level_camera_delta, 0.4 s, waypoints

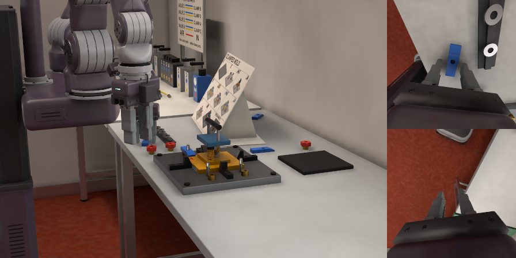R -121 341 1239, 0 100 -1, 67 0 74, 34. L -174 573 2044, 0 100 0, 100 0 -6, 46. Base. Camera 592, 0 26 97, 100 1 0

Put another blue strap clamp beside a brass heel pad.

R500500500500500500501 L500503500500500500500 B500499500
